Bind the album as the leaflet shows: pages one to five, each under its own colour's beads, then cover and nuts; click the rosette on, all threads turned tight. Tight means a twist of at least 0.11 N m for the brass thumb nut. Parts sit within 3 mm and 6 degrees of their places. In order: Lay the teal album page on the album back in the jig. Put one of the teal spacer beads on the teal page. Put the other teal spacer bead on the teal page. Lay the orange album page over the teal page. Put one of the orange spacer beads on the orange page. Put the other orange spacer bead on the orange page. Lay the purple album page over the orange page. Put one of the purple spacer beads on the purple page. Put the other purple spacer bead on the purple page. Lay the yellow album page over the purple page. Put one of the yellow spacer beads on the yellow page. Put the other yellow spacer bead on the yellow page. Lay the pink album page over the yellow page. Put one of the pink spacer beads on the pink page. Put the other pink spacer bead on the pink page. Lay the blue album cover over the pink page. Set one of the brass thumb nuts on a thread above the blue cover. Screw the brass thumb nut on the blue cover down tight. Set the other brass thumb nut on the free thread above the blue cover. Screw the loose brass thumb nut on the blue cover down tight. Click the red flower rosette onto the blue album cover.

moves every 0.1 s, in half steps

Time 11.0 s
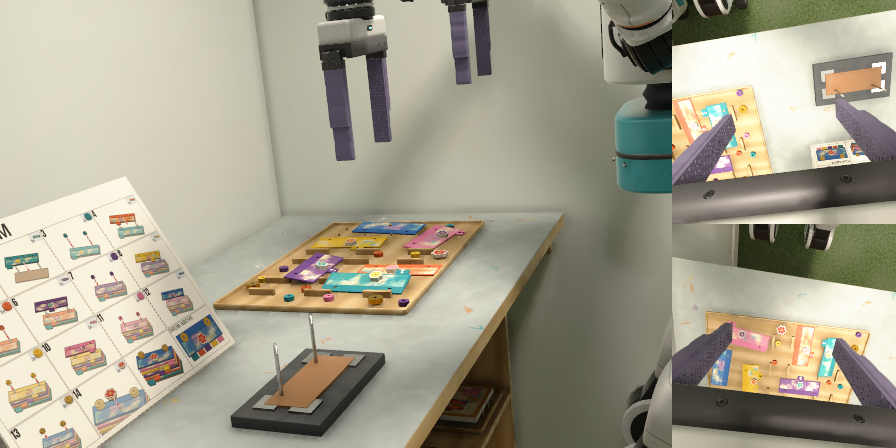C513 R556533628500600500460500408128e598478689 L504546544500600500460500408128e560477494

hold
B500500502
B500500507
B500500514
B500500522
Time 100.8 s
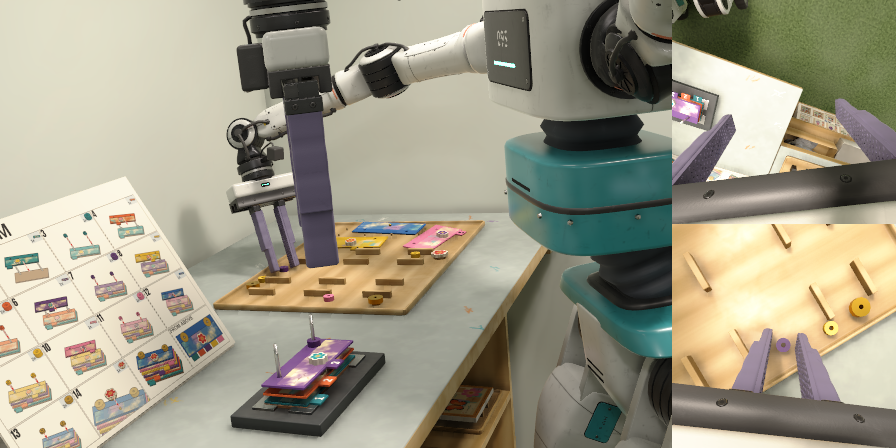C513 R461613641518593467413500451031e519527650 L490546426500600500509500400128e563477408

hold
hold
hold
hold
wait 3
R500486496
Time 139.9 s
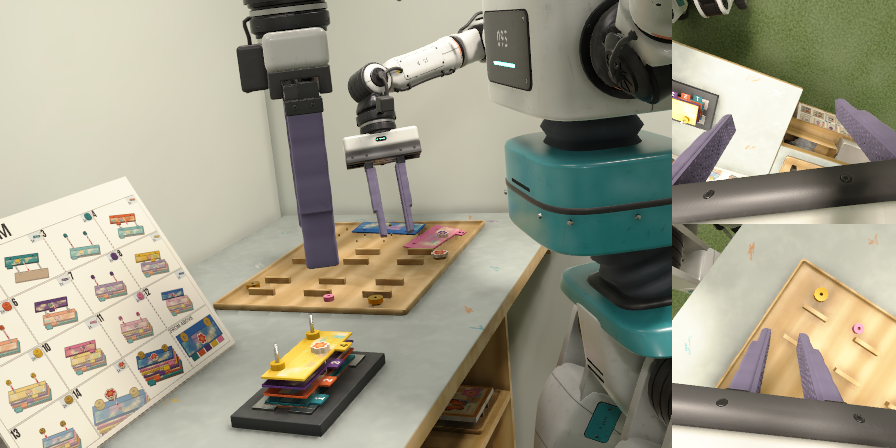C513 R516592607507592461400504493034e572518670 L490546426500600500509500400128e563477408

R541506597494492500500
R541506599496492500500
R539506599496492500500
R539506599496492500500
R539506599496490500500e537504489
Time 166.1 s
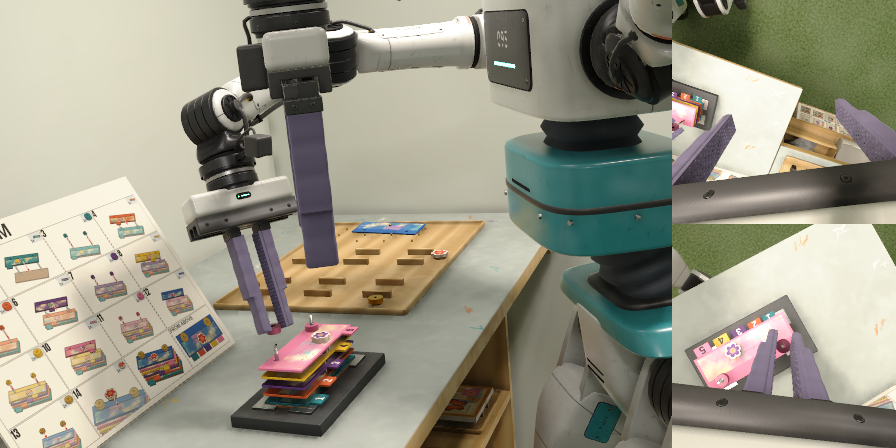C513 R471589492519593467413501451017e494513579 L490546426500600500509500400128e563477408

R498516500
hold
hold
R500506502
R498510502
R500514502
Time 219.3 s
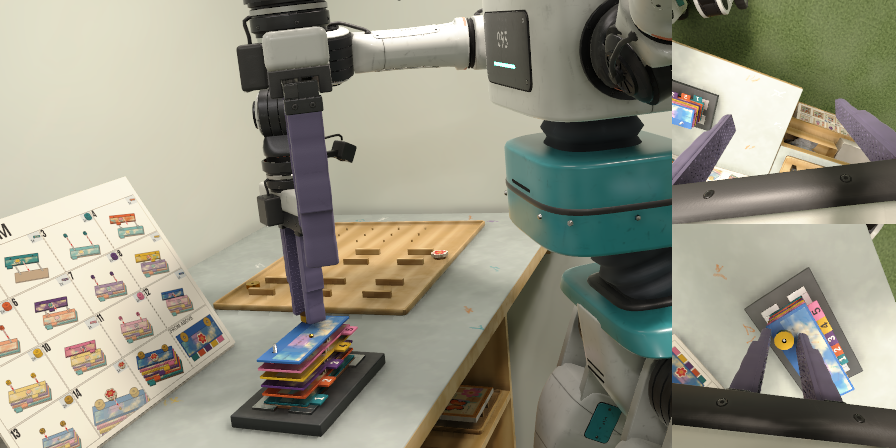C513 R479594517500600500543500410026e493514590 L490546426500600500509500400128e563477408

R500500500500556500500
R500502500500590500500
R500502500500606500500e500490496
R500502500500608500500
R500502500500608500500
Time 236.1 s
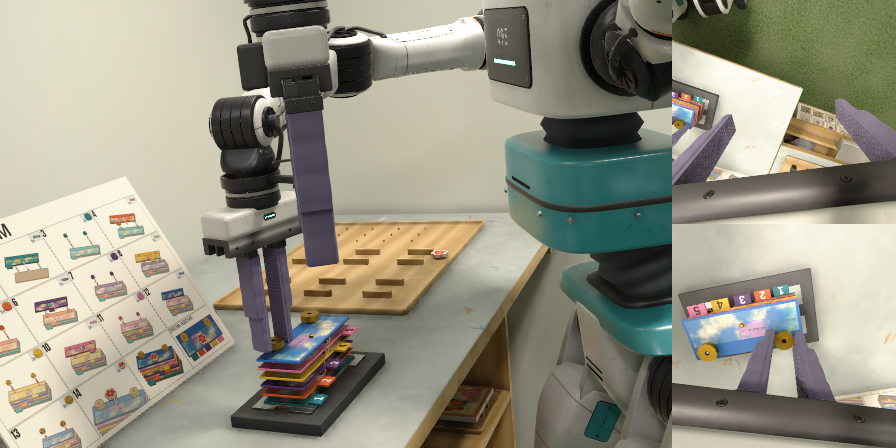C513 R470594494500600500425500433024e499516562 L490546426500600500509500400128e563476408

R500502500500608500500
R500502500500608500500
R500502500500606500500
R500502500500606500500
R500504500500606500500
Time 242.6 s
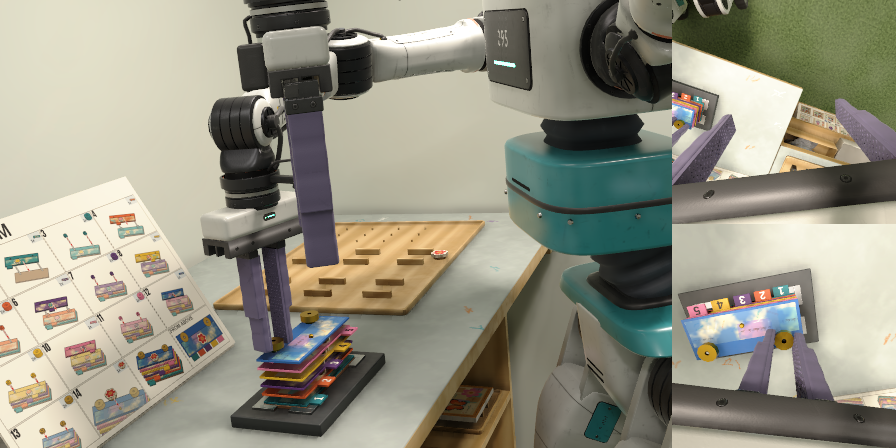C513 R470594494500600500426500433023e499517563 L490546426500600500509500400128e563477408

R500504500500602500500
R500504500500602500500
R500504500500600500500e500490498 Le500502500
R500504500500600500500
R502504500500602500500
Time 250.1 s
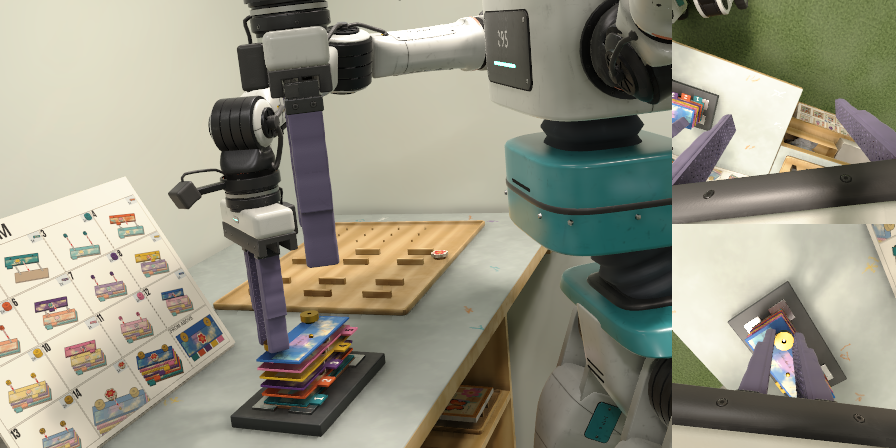C513 R470594494500600500467500594023e499515562 L490546426500600500509500400128e563477408

R498502500500610500500
R498502500500610500500
R500502500500610500500
R498502500500608500500
R498502500500608500500e502488494
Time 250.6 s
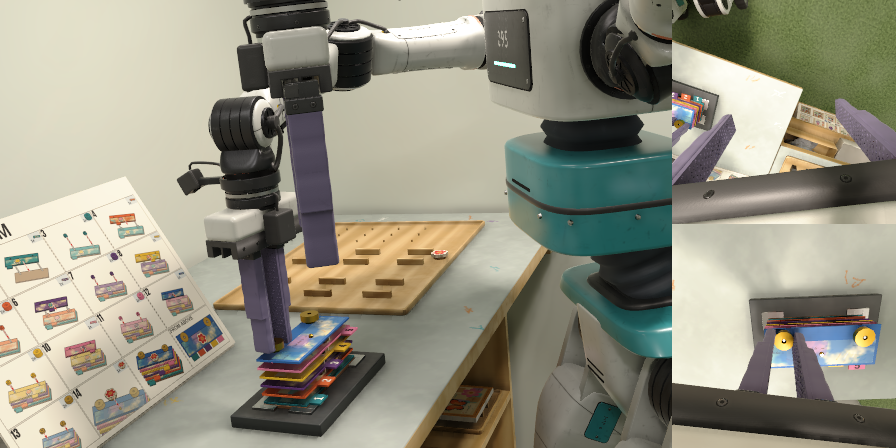C513 R470594494500600500565500576023e499514562 L490546426500600500509500400128e563477408

R500502500500610500500
R500502500500610500500
R500502500500610500500
R500502500500602500500
R500502500500564500500
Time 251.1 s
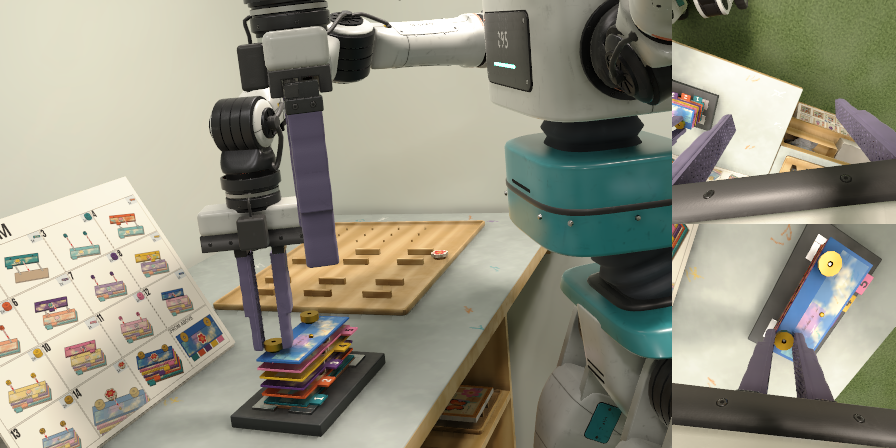C513 R470594494500600500599500489023e500511561 L490546426500600500509500400128e563477408

hold
hold
R500502500500500500500
hold
hold
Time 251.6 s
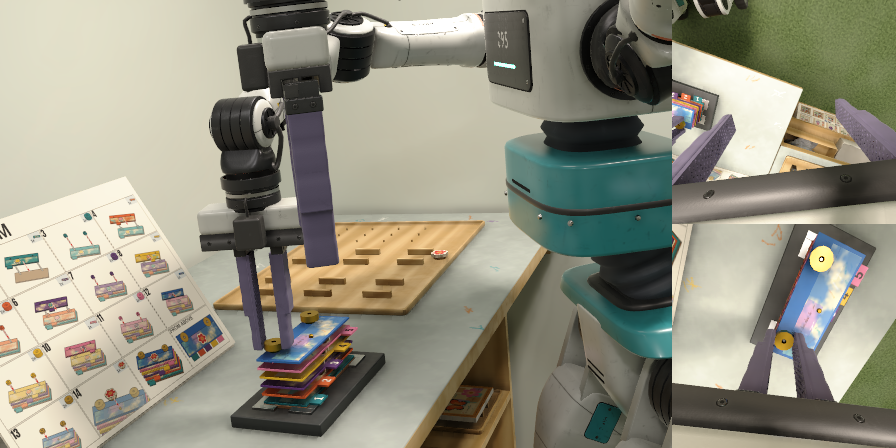C513 R470594494500600500599500485023e500511561 L490546426500600500509500400128e563477408

R500502500500490500510
R500502500500474500500
R500502500500440500500
R500502500500406500500
R500500500500392500500
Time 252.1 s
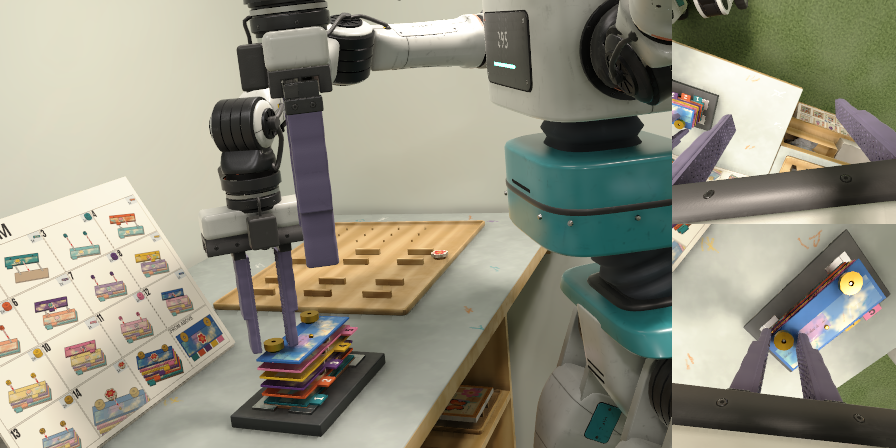C513 R470594494500600500593500537033e500512561 L490546426500600500509500400128e563477408

R500498500500390500500
R500498500500390500500
R498500500500390500500
R498500500500390500500
R500500500500390500500
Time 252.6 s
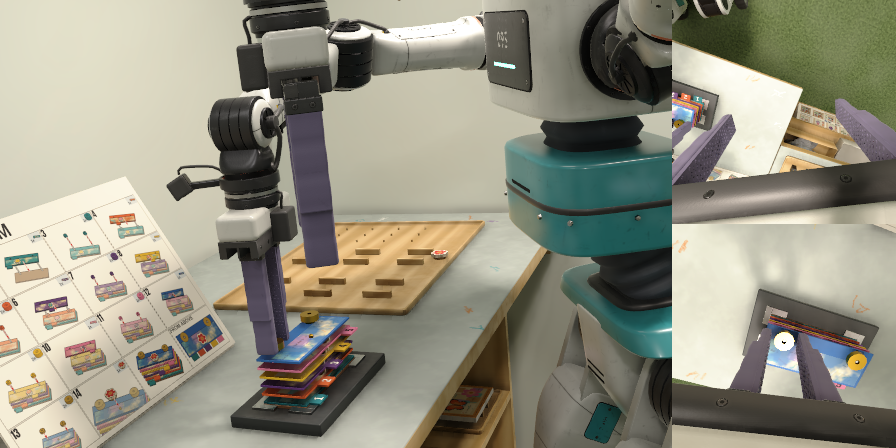C513 R470594494500600500515500599033e500514561 L490546426500600500509500400128e563477408

R500500500500390500500
R500500500500390500500
R500500500500392500500
R500500500500392500500
R500500500498390500500
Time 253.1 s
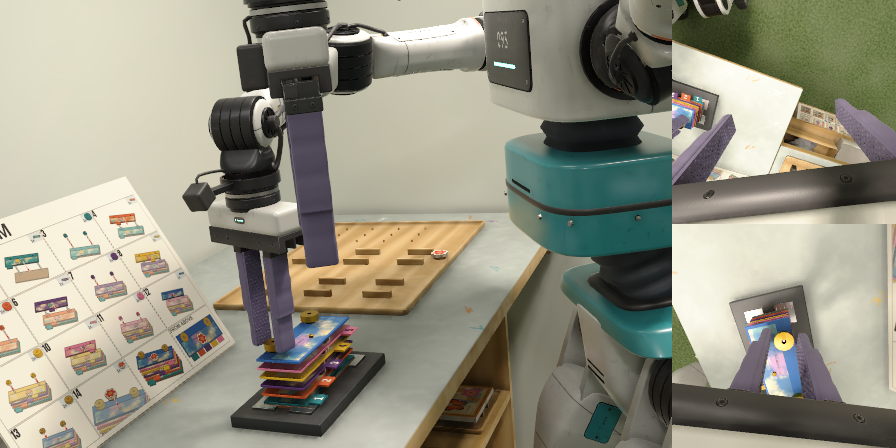C513 R470594494500600500422500563033e499515562 L490546426500600500509500400128e563477408

R500500500498390500500
R500500500500390500500
R502500498500390500500
R502500498500390500500
R500500500500390500500
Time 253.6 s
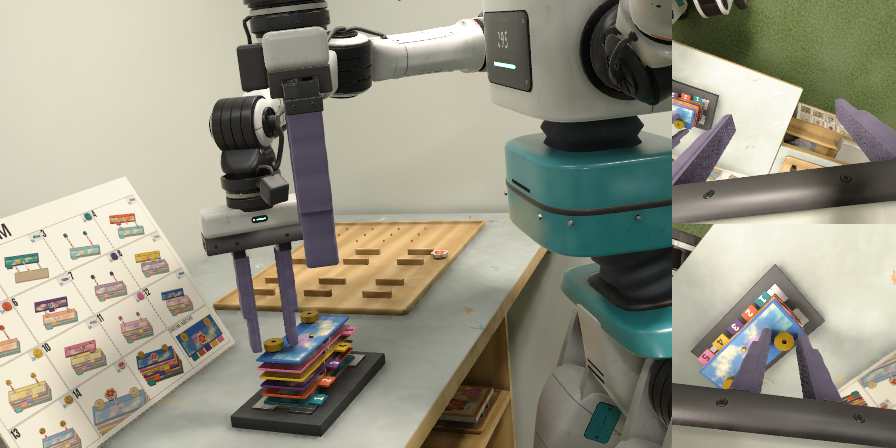C513 R470594494500600500407500464033e499517562 L490546426500600500509500400128e563477408

R498500500500392500500
R500500500500392500500
R500500500500390500500
R500500502500390500500
R500502502500390500500
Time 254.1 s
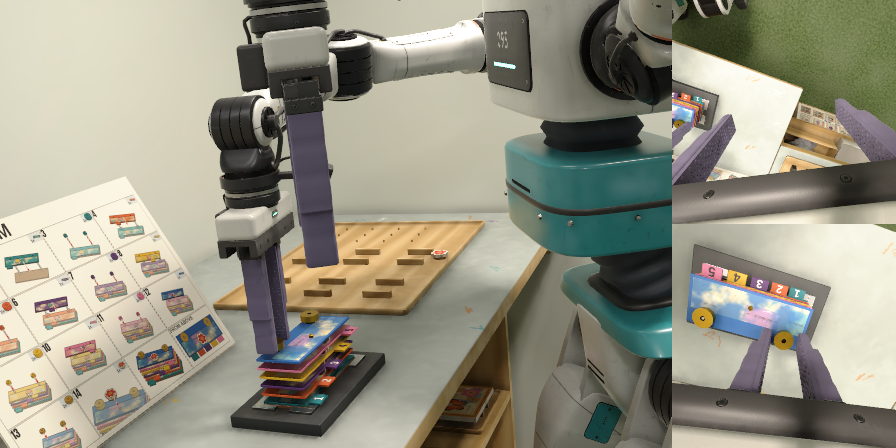C513 R470594494500600500483500401033e499518563 L490546426500600500509500400128e563477408

R500502500500390500500
R500500500500392500500
R500500498500398500500
R500500500500436500500
hold
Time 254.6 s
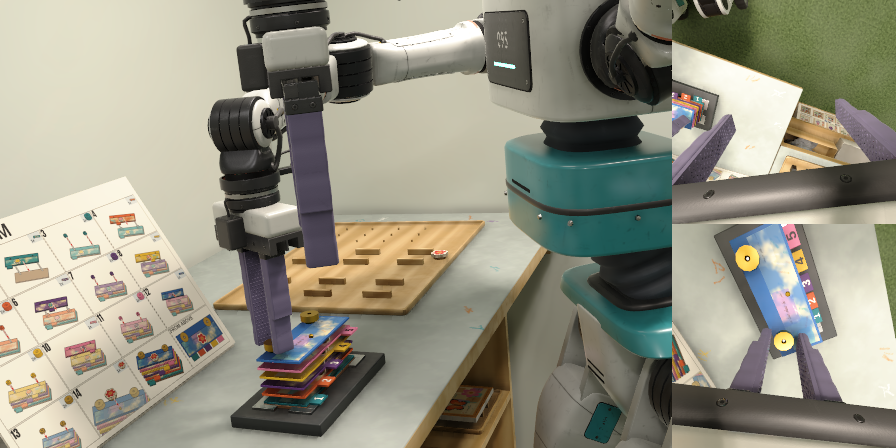C513 R470594494501600500559500420033e499519563 L490546426500600500509500400128e563477408

hold
R500500500500500502500
hold
hold
R500500500500508500486
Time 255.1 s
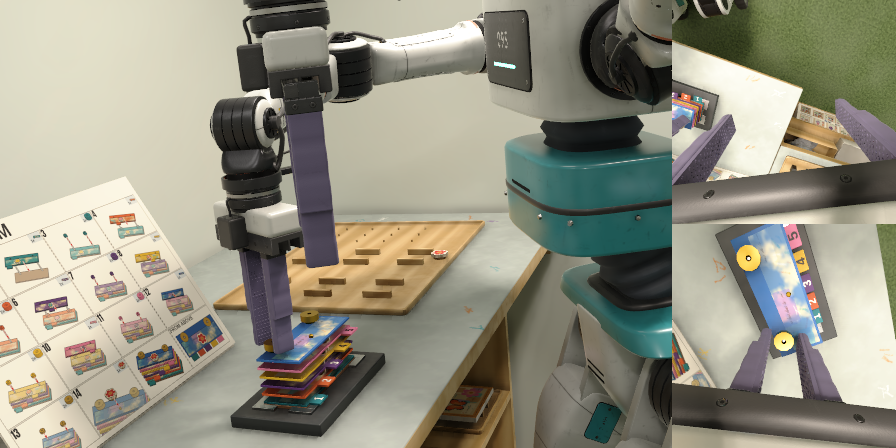C513 R470594494500600500559500419033e499518563 L490546426500600500509500400128e563477408

R500500500500524500500
R500500500500558500500
R500500498500592498500
R500500498500606498500
R500502498500610500500
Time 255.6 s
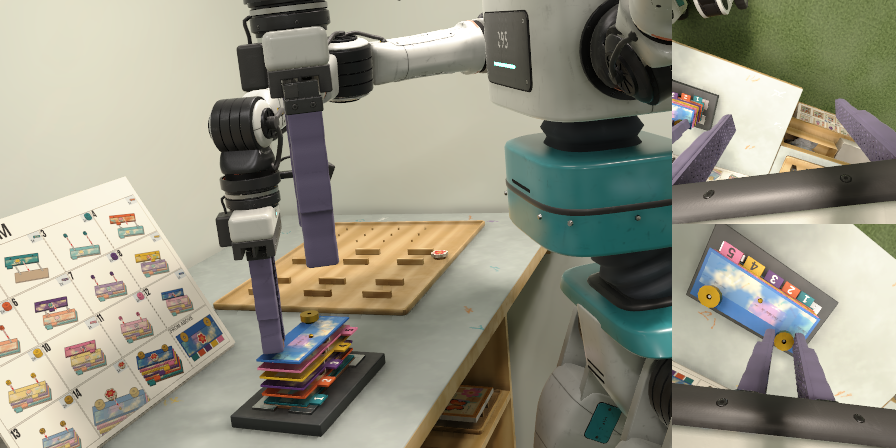C513 R470594494500600500491500400024e499518562 L490546426500600500509500400128e563477408

R500502498500610500500
R498502498500610500500
R498502498500610500500
R498502498500608500500e500492500
R498502498500608502500
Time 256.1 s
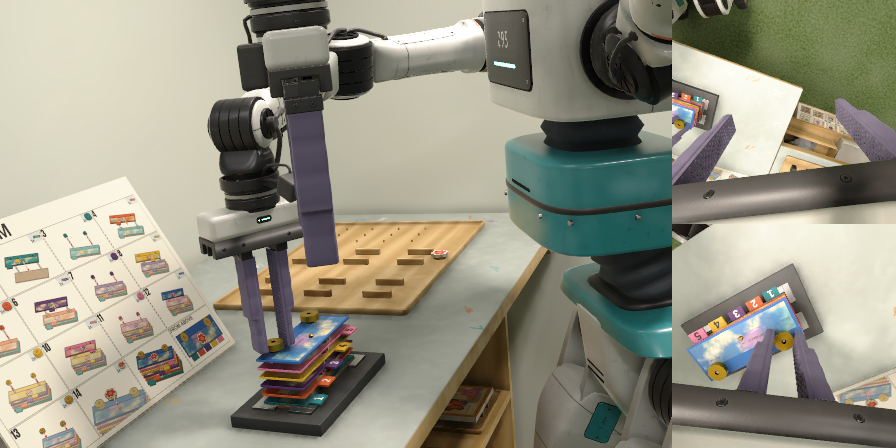C513 R470594494500600500409501458024e499517562 L490546426500600500509500400128e563477408

R498502498500610502500
R498502498500610500500
R498502498498610500500
R498502500500610502500
R498502500500610502500
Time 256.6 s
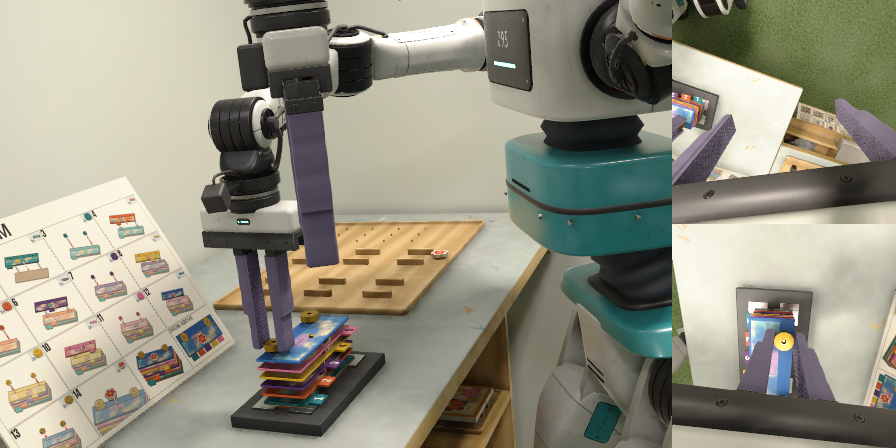C513 R470594494500600500418500557024e499516562 L490546426500600500509500400128e563477408

R498502500500608500500
R498502500500608500500
R498502500500610502500
R498502500500610502500
R498502500500610500500
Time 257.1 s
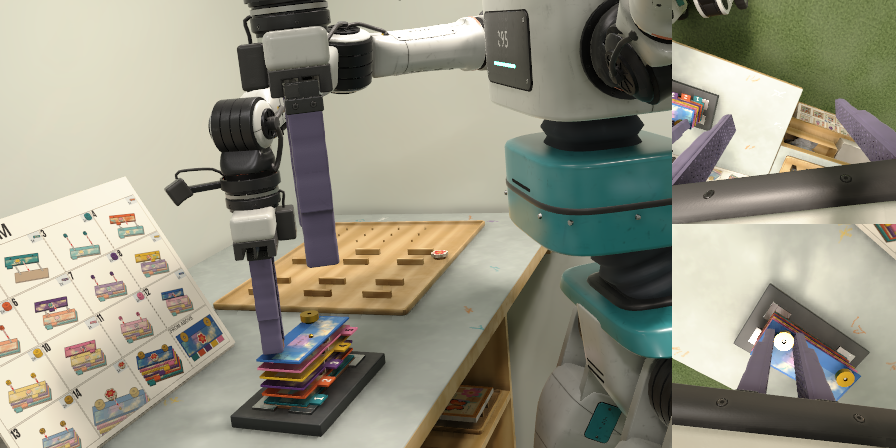C513 R470594494500600500507500600024e499515562 L490546426500600500509500400128e563477408

R498502500500610500500
R498502500500610500500
R498502500500610500500
R498502500500610500500e502488500
R498502500500608500500
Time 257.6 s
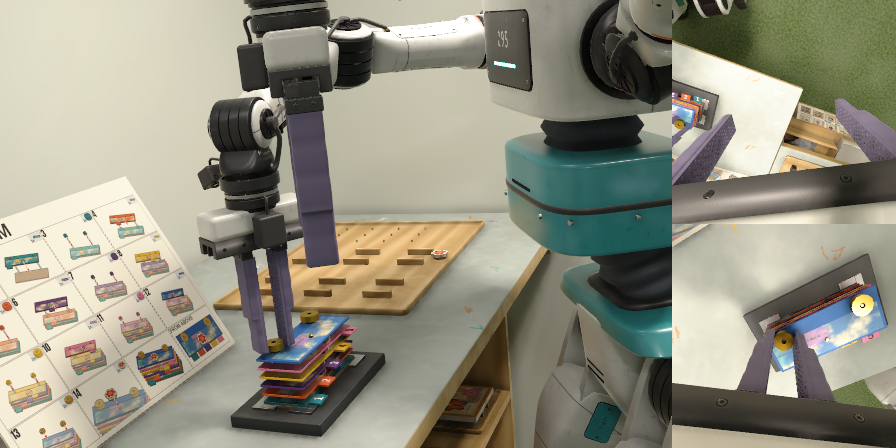C513 R470594494501600500590500544024e500513561 L490546426500600500509500400128e563477408

R500502500500608500500
R500502500502602500500
R498502500502564500500
R498502500500522500500
hold
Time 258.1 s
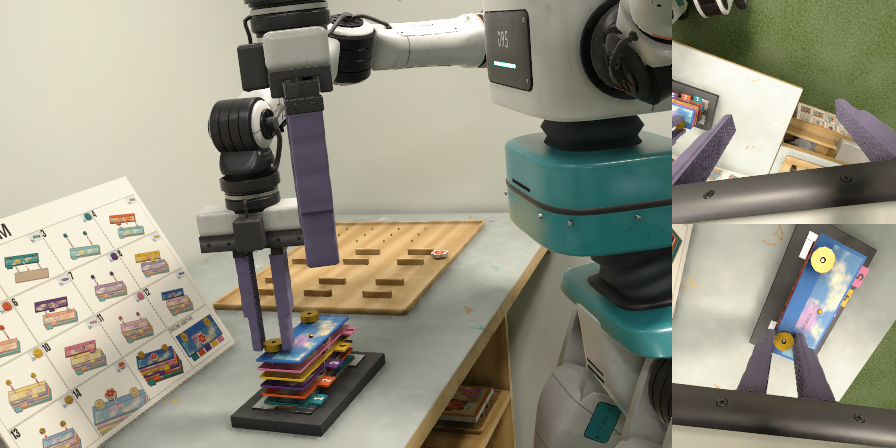C513 R470594494500600500599500486024e500512561 L490546426500600500509500400128e563477408

hold
R500502500500492500510
R500502500500476502509
R500502500500444500500
R498500500500414500500
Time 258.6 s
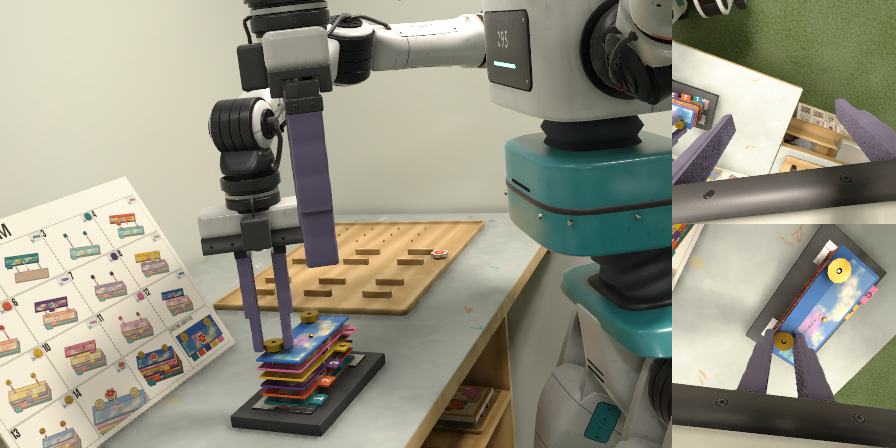C513 R470594494500600500599500516033e500512561 L490546426500600500509500400128e563477408

R500500500500400500500
R500500500500398500500
R500498498500398500500
R500498498500398500500
R500500500500400500500
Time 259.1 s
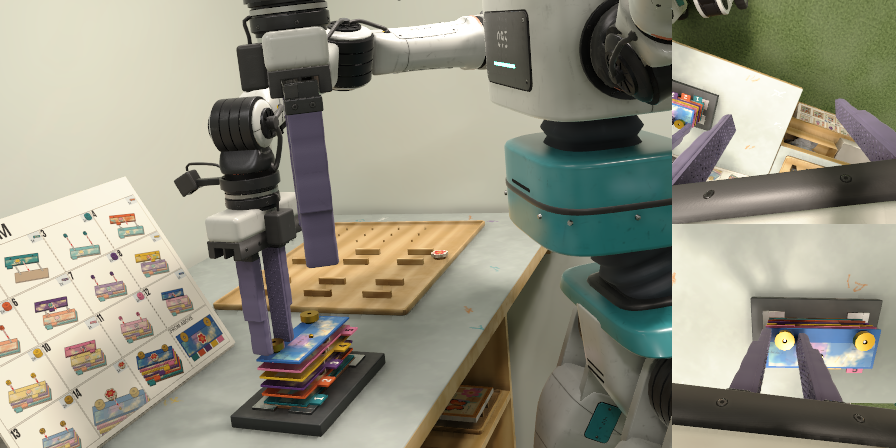C513 R470594494500600500543500590033e500514561 L490546426500600500509500400128e563477408

R500500500500400500500
R500500500498398500500
R500500500498398500500
R500500500500398500500
R500500500500398500500
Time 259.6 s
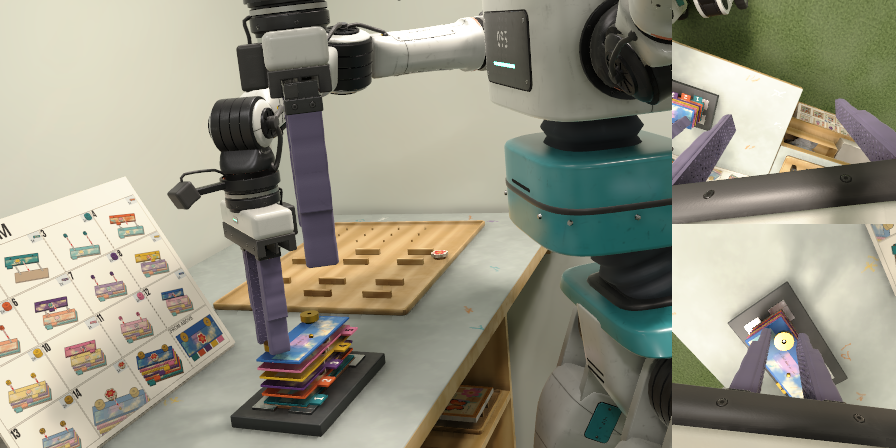C513 R470594494500600500450500587033e499515562 L490546426500600500509500400128e563477408

R500500500500398500500
R500500502500400500500
R500502500500400500500
R500500500500398500500
R500500498500398500500
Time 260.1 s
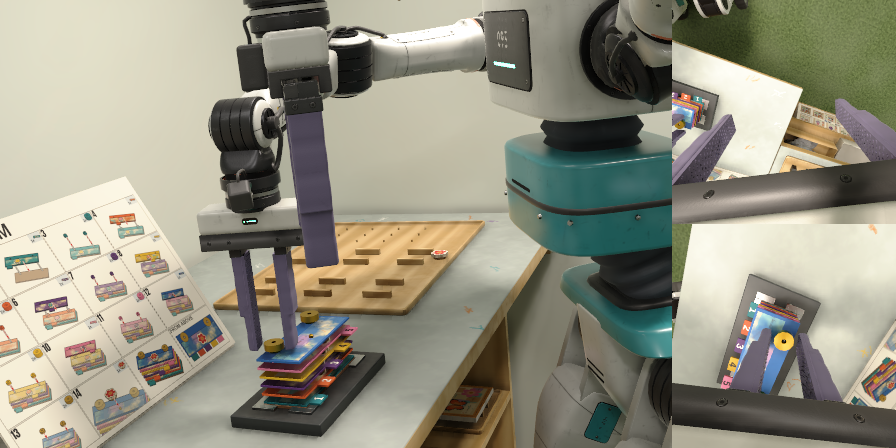C513 R470594494500600500400500508033e499516562 L490546426500600500509500400128e563477408

R500500500500398500500
R500500500500398500500
R500500500500398500500
R500500500500400500500
R500500500500400500500
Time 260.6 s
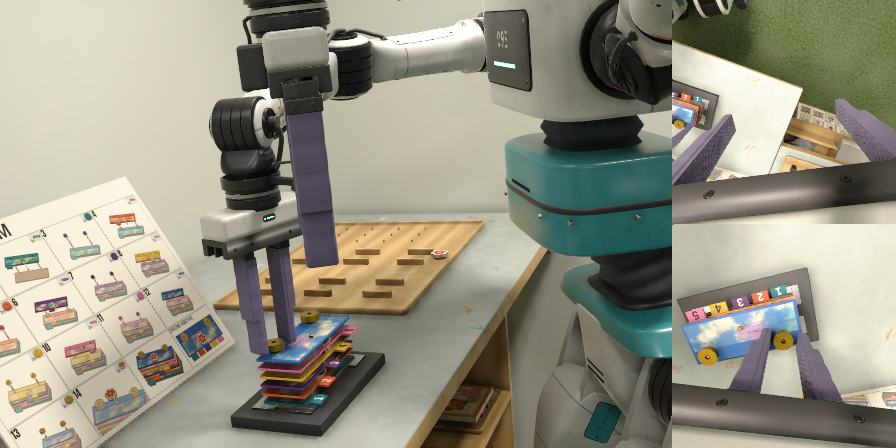C513 R469594494500600500436500423033e499517562 L490546426500600500509500400128e563477408

R500500500500398500500
R500500500500398500500
R500500500500398500500
R500500500500406500500
R500500500500442500500
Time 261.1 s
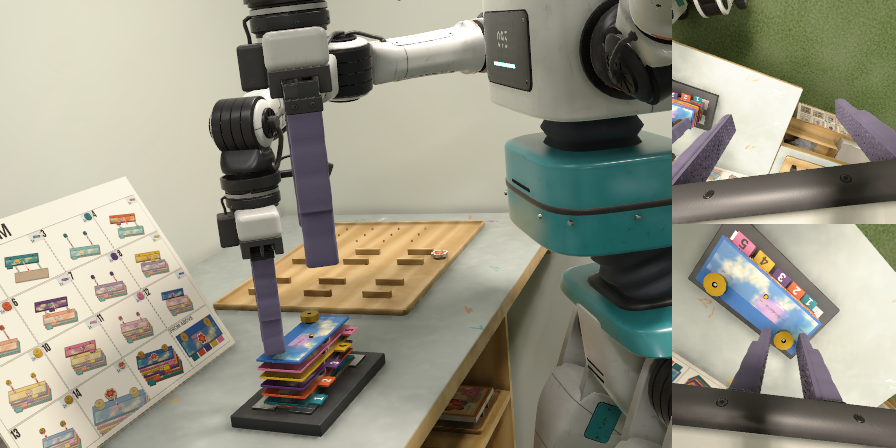C513 R469594494500600500521500402033e499518563 L490546426500600500509500400128e563477408

R500500500500480500500
hold
hold
R500500500500508500485
R500500500500522500500
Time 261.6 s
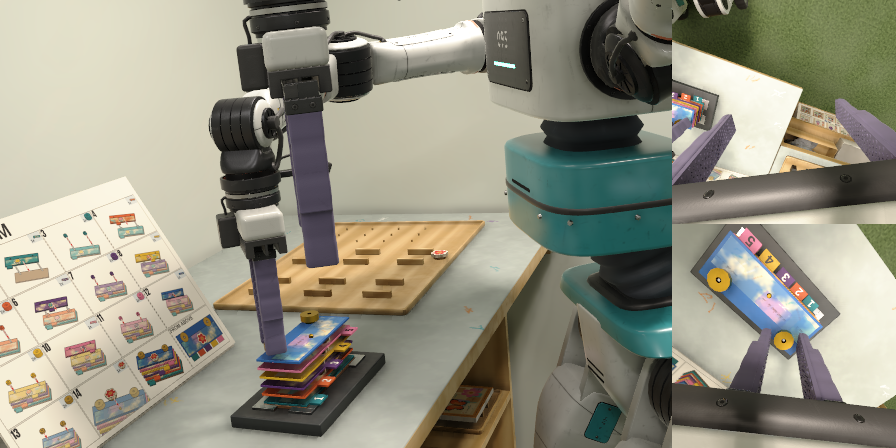C513 R470594494500600500520500402033e499518563 L490546426500600500509500400128e563477408

R500500502500556500500
R500500502500586500500
R500502500500598500500
R500502500500602500500
R500502500500602500500
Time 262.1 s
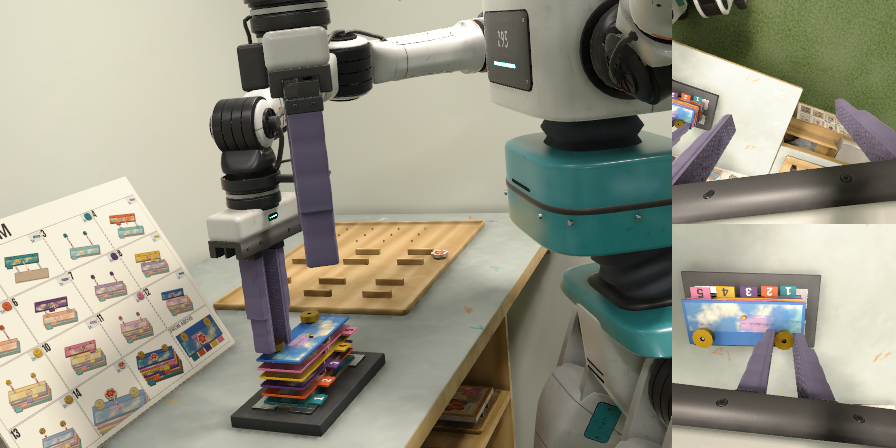C513 R470594494500600500441500419024e499518563 L490546426500600500509500400128e563477408

R500504500500602498500
R500502500500602500500
R500502500500602500500
R500502500500602500500e500492498
R500502500500602500500
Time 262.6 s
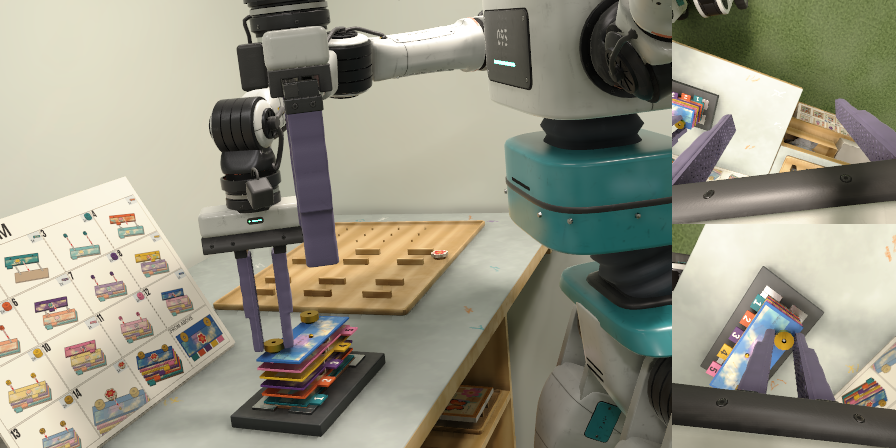C513 R470594494500600500400500503024e499517562 L490545426500600500509500400128e563477408

R500502500500602500500
R500502500500602500500
R500502500500600500500
R500502500500600500500
R500502500500602500500
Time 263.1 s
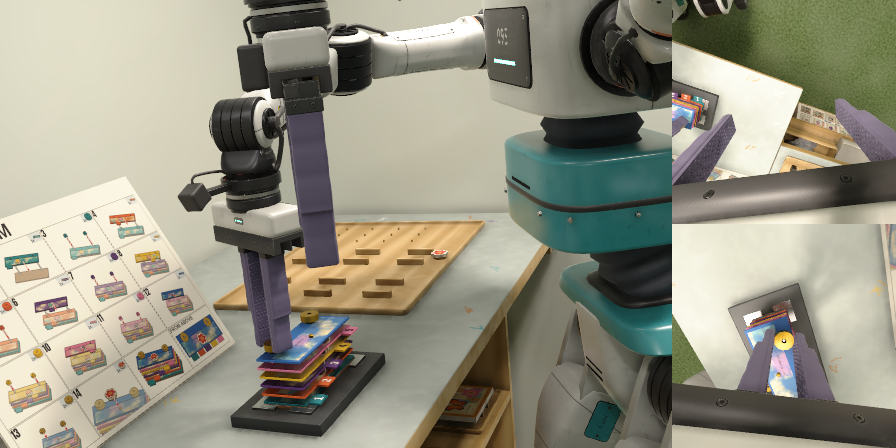C513 R470594494500600500445500584024e499516562 L490546426500600500509500400128e563477408

R500502500500602500500
R500502500500602500500
R500502500500602500500
R500502500500602500500
R500502500500602500500
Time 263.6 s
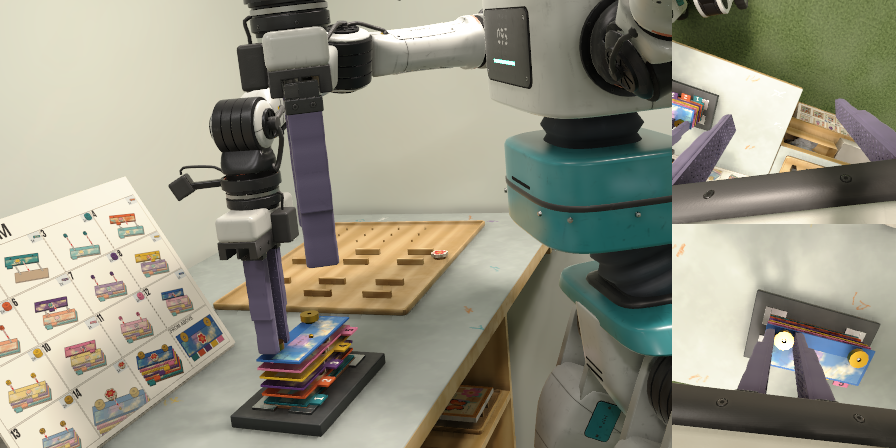C513 R470594494500600500538500593024e499515562 L490546426500600500509500400128e563477408

R500502500500602500500e502488496
R500502500500602500500
R500502500500602500500
R500502500500602500500
R500502500500602500500
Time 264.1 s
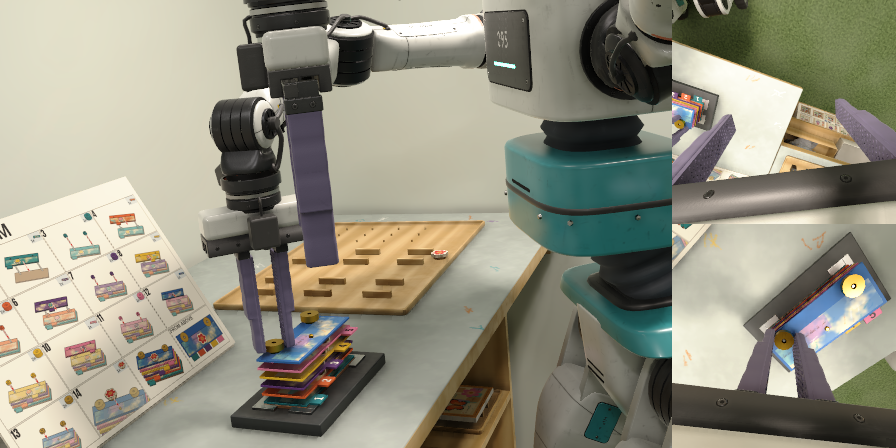C513 R470594494500600500598500521024e500512561 L490546426500600500509500400128e563477408

R500502500500594500500
R500502500500558500500
R500502500500522500500
hold
hold
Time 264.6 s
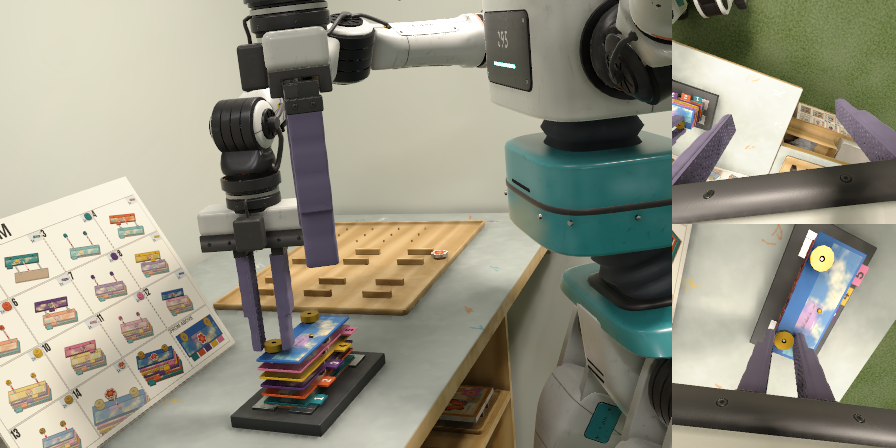C513 R470594494500600500599500485024e500511561 L490546426500600500509500400128e563477408

R500502500500490500510
R500500500500476500509
R500500500500446500500
R500500500500414500500
R500500500500400500500
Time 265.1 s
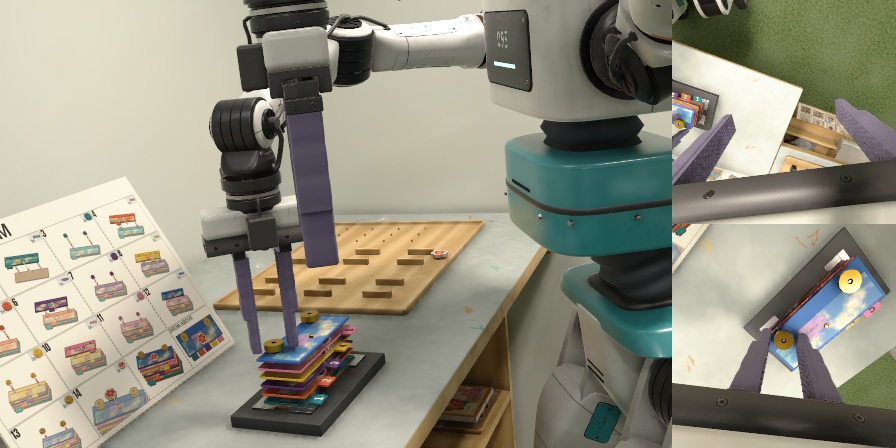C513 R470594494500600500594500534033e500512561 L490546426500600500509500400128e563477408

R498498500500400500500
R498498500500400500500
R500498500500400500500
R500500500500400500500
R500500500500400500500
